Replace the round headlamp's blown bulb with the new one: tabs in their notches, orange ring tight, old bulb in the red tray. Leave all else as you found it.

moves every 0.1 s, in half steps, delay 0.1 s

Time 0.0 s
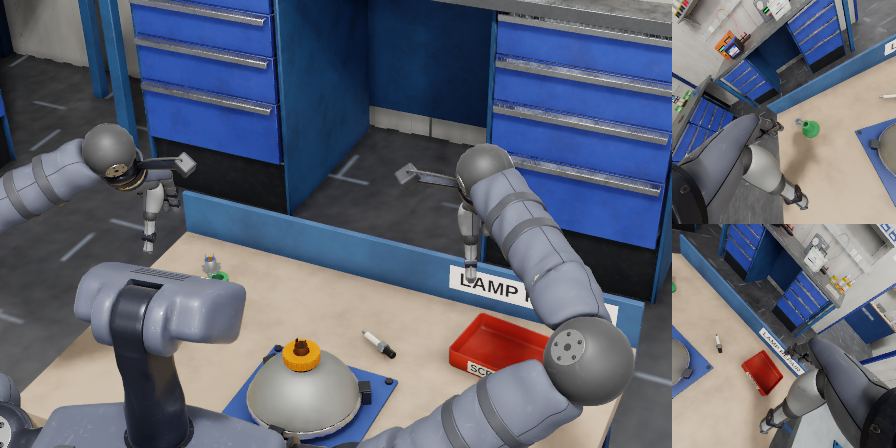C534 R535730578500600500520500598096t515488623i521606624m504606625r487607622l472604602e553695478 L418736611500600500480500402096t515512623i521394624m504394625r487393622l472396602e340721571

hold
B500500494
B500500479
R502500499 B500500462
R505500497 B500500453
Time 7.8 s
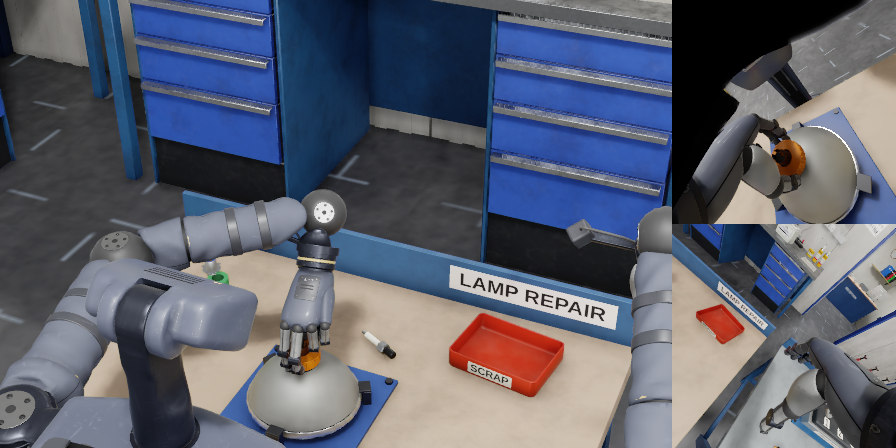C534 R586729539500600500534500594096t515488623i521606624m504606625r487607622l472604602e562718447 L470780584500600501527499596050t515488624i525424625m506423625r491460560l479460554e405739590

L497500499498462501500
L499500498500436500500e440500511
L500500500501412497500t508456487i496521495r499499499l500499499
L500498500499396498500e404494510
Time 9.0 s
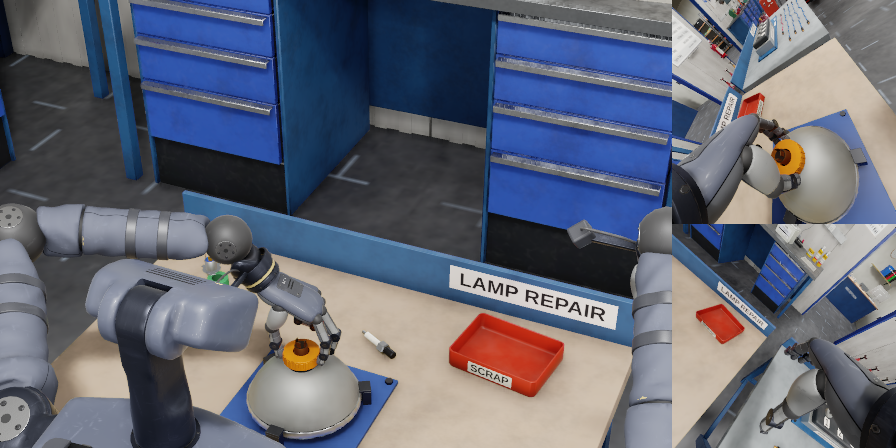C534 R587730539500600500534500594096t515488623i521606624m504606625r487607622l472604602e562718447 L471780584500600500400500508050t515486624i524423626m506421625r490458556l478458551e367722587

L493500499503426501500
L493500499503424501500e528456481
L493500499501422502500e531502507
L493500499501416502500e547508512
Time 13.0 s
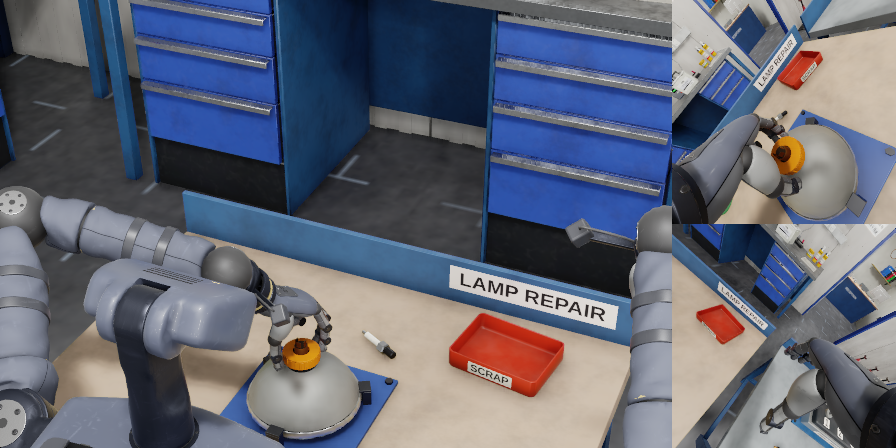C534 R586729539500600500534500594096t515488623i521606624m504606625r487607622l472604602e562718447 L470779584500600500415500447062t515491624i524414625m506415625r490460566l478461560e370716585

L500500500499578498500
L500500500500580500500
L498500501500582500500
L500500500500586500500
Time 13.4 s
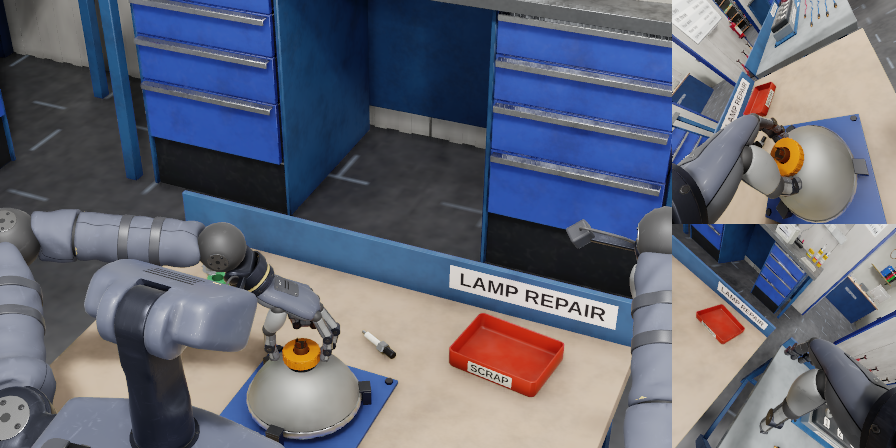C534 R586729539500600500534500594096t515488623i521606624m504606625r487607622l472604602e562718447 L470779584500600500400500503062t515491624i524415625m507415625r490460566l478461560e366727589

L500502500502596499500
L500502500502606499500
L500500500500610500500e589532510
L502500499500610500500
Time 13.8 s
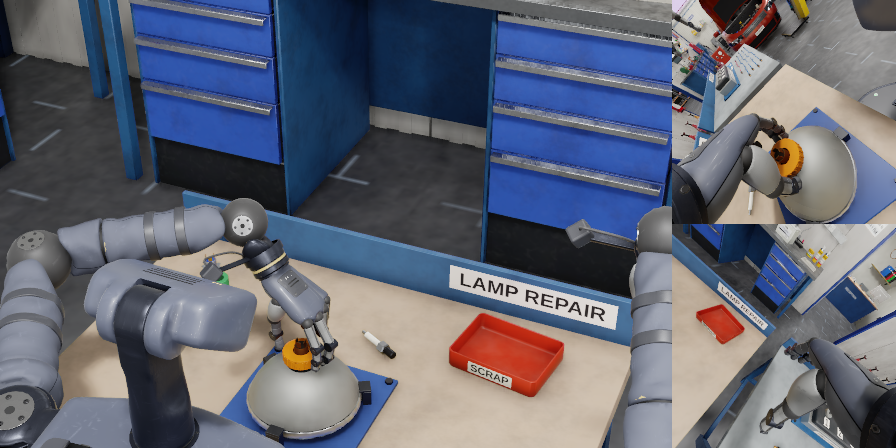C534 R586729539500600500534500594096t515488623i521606624m504606625r487607622l472604602e562718447 L470779584500600500426500568061t515491624i524415625m507415625r490460566l478461560e377740593

L502500499501608502500e605502494
L500500500503604501500
L500498500503586501500e580488485
L500500500501564502500e552472484
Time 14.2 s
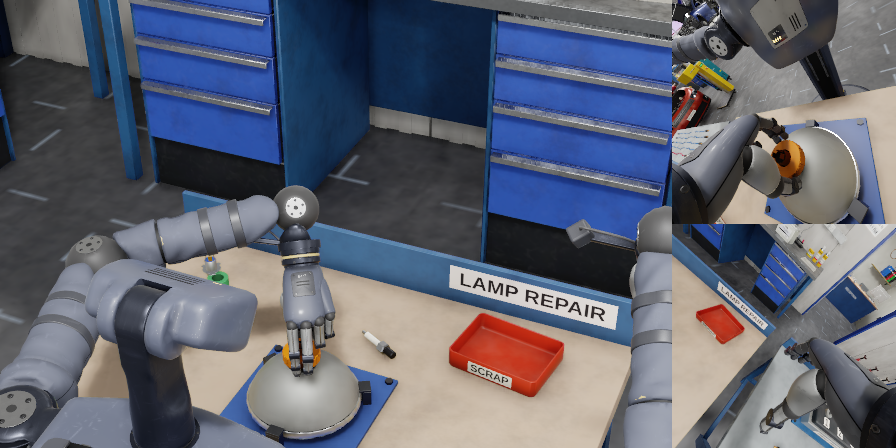C534 R586729539500600500534500594096t515488623i521606624m504606625r487607622l472604602e562718447 L470779584501600499498501600061t515491624i524415625m507415625r490460566l478461560e398742592

L498500501501534502500
L498500501503510501500
hold
Lt500495500i500505500m500505500
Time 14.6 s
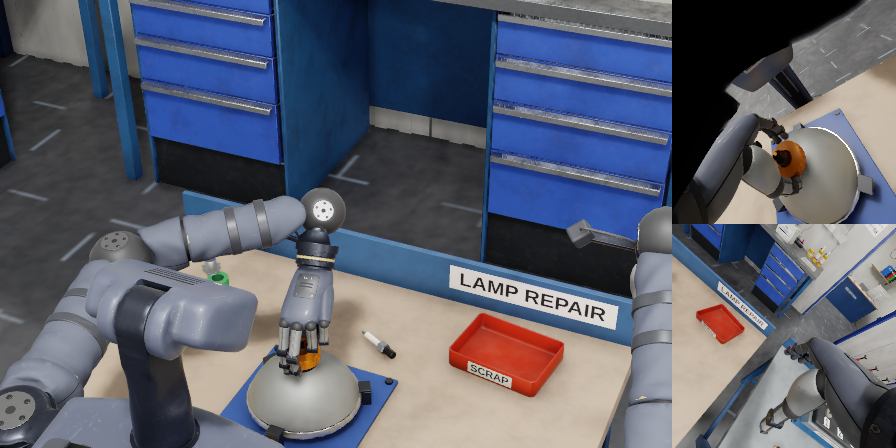C534 R586729539500600500534500594096t515488623i521606624m504606625r487607622l472604602e562718447 L470779584500600499527500596062t515492624i524415625m507415625r490460566l478461560e405738590

hold
Lt499500500i500505500m500505500
Lt500501500i500505500m500505500
Li500505500m500505500
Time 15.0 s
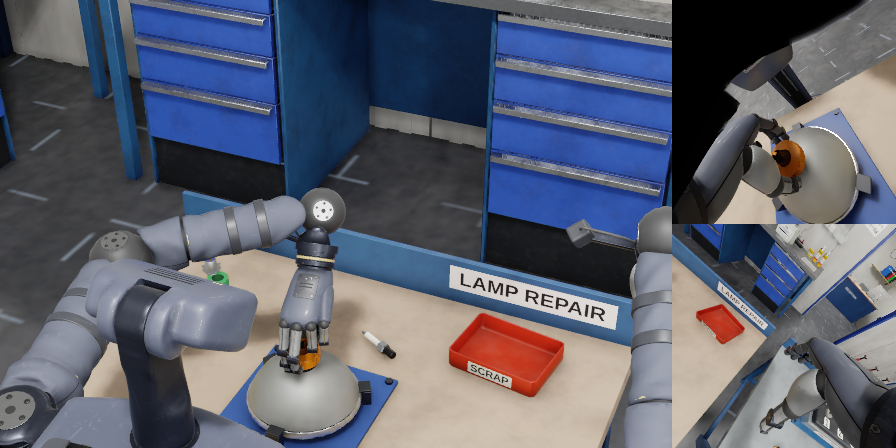C534 R586729539500600500534500594096t515488623i521606624m504606625r487607622l472604602e562718447 L470779584500600500527500596055t515490625i524420625m507420625r490460566l478461560e405738590

Li500505500m499500500
Lt500490499m500504499l501500499
L501500502t501473496i499511498m499511497r500500497l501499498
Lt503459490i498518496m499519494l501500497
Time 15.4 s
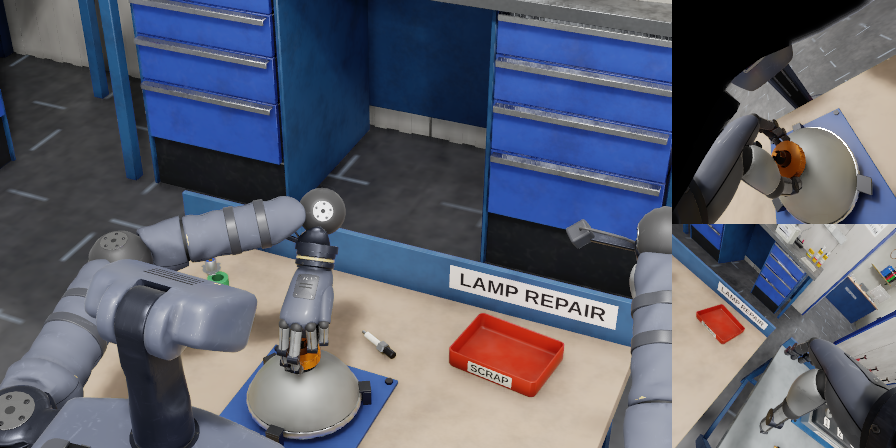C534 R586729539500600500534500594096t515488623i521606624m504606625r487607622l472604602e562718447 L470779584500600500527500596054t515491624i524423626m506421625r490460566l478461560e405738590

Lt503458488i498521494m499521493r500500497l501500497
Lt503457487i497524494m500524492r500500497l501500497
Lr500500497
Lt503457487r500500497l500500498
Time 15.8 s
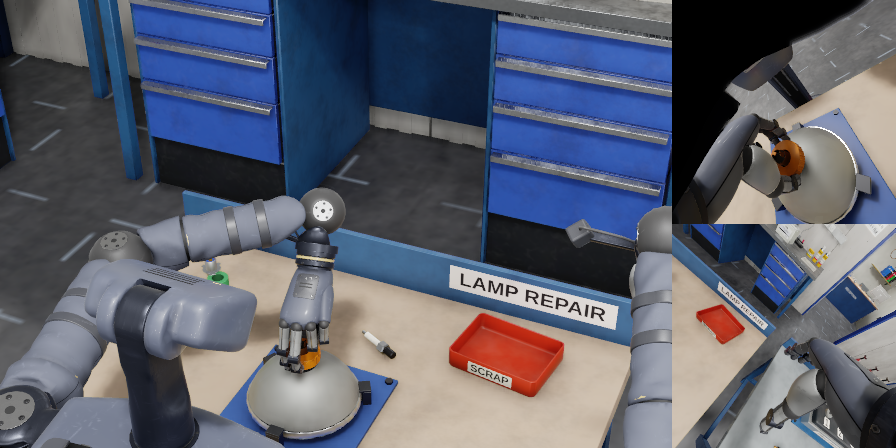C534 R586729539500600500534500594096t515488623i521606624m504606625r487607622l472604602e562718447 L470779584500600500527500596049t516487624i524424625m506422625r490460563l479461556e405738590

Lm499523493r500500497l500500498
hold
L500500500500494500500r500499497l500499498
L500500500500474500500
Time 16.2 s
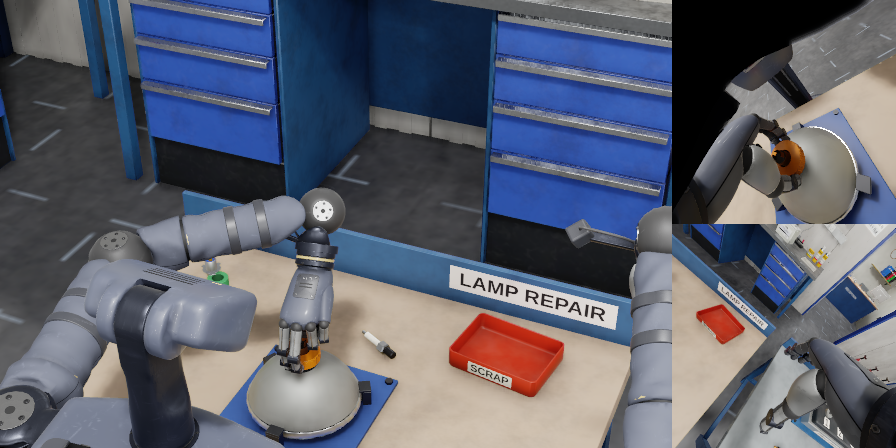C534 R586729539500600500534500594096t515488623i521606624m504606625r487607622l472604602e562718447 L470779584500600500527500596049t516488624i524424625m506423625r490460559l479461554e405738590

L500500500500448500500e455498510
L500500500500420500500r500499499l500499499
L500500500499400498500e405496512
L499500503499392498500
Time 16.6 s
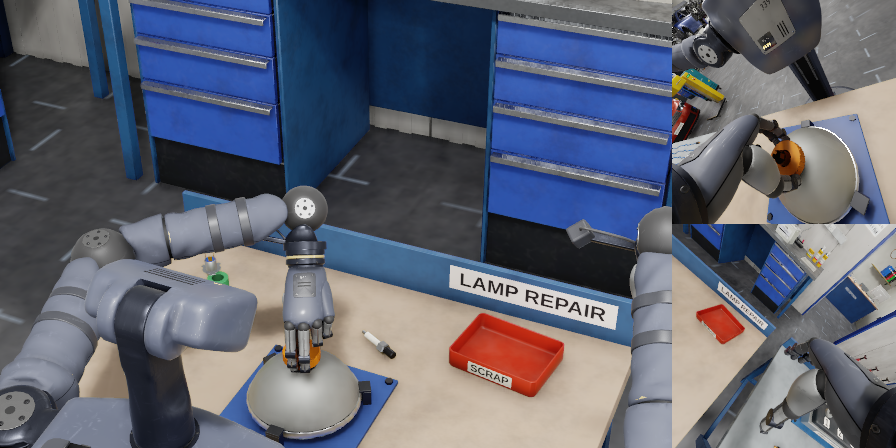C534 R586729539500600500534500594096t515488623i521606624m504606625r487607622l472604602e562718447 L470779584500600501490499600049t516488624i524424625m506423625r490459557l479460552e396738592

L499500503500390500500t502457487r499499499l500499499e399478497
L499500503500390500500
L497500504499394498500e420450481
L496500505499404498500r500498499e443426473
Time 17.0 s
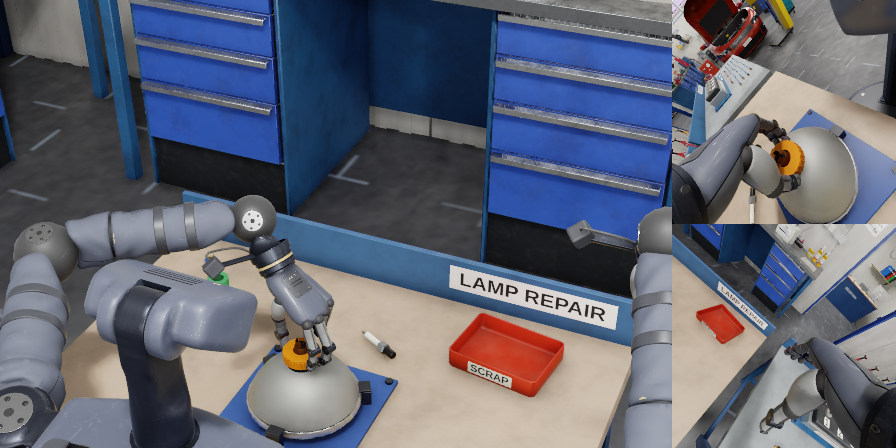C534 R586729539500600500534500594096t515488623i521606624m504606625r487607622l472604602e562718447 L470779584499600500421499562049t515487624i524424625m505422625r490458556l478458551e375734592

L496500505500412500500
L496500505500420500500
L493500504502426499500e503414462
L493500504503428501500
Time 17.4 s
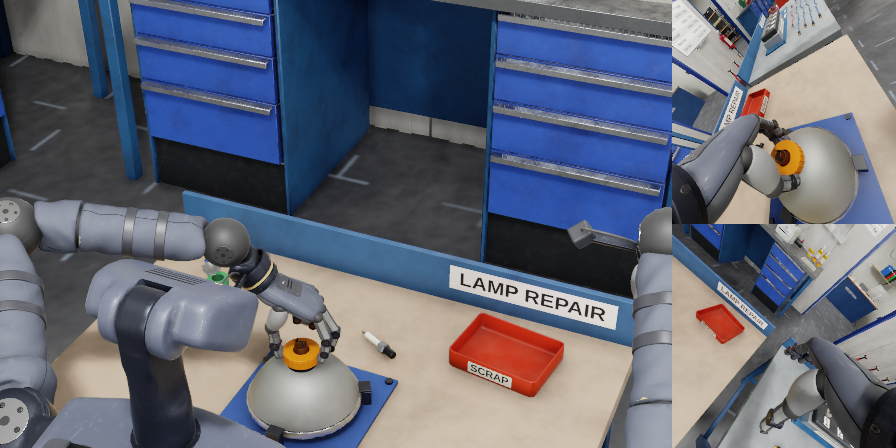C534 R587730539500600500534500594096t515488623i521606624m504606625r487607622l472604602e562718447 L471779584500600499400500500049t515487624i524423626m505422626r490457555l478458551e367718586

L492500502501426502500e528434467
L492500502501424502500m500525491e528474490
L492500502501422502500e536504508
L492500502501414502500e554494503
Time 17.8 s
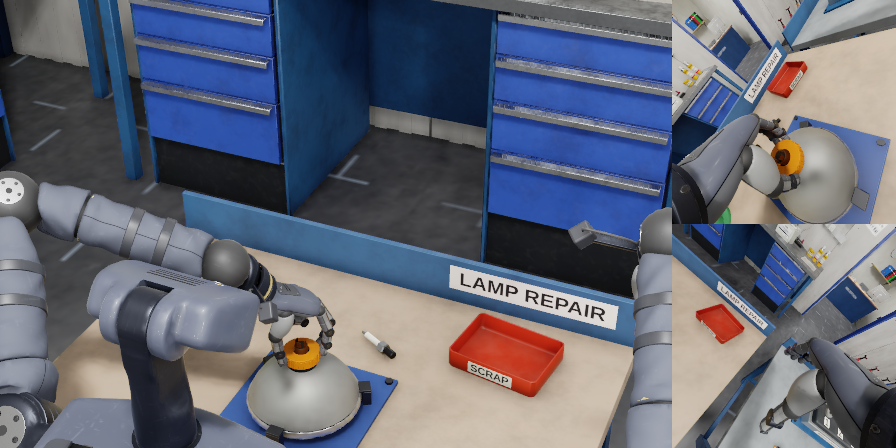C534 R587730539500600500534500594096t515488623i521606624m504606625r487607622l472604602e562718447 L471779584501600500415500448049t515486624i524423626m506421626r490457555l478458551e373705580

L491500500501402502500e579472488
L491500500501392502500e598462476
L490500498501390502500e604470470
L490500498499390503500e601482469
